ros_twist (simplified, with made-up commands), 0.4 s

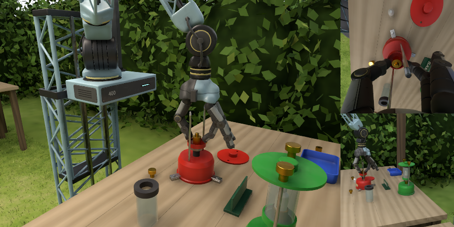R 564 -73 139, -1 1 -100, 98 21 -1, 30, tips 0 -28 175, 30 99 176, 0 25 178, -30 105 171. Camera 876 -686 426, -53 79 -31, 83 56 0

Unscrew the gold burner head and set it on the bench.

twist: {linear: {x: 0.000, y: 0.000, z: 0.000}, angular: {x: -0.01, y: 0.00, z: -1.92}}
gripper: {position: 0.029}
thumb: {thumb_x: 0.000, thumb_y: 0.003, thumb_z: 0.002}
index: {index_x: 0.000, index_y: 0.049, index_z: -0.035}
middle: {middle_x: 0.000, middle_y: -0.007, middle_z: 0.000}
ring: {ring_x: 0.000, ring_y: 0.049, ring_z: -0.034}
